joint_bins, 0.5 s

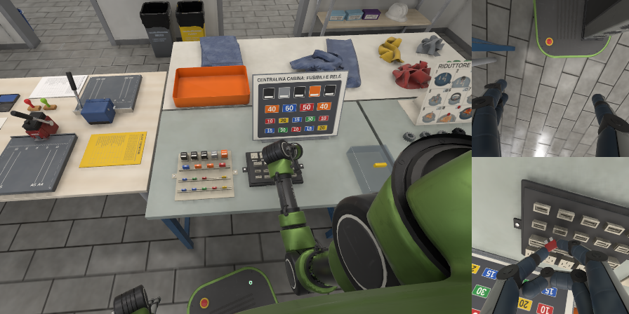R joints 12 -4 107 -47 -77 -99, 491 -403 874, 27 -18 -95, -2 98 -19, 0, tips 0 -11 147, 12 18 149, -12 -21 97. L joints 10 -38 111 -12 -108 -16, 129 253 720, 4 2 -100, -99 11 -4, 126, tips 0 75 145, 12 -74 147, -12 -74 147. Torso joints 662. Base. Head -21 56. Camera 97 -25 1655, 52 -20 -83, -35 -94 0

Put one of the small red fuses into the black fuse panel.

148 105 143 144 150 186 0 128 128 128 128 128 128 128 128 128 128 128 128 128 128 128 255 128 128 128 128 128 128 128 128 128 128 128 128 128 128 128
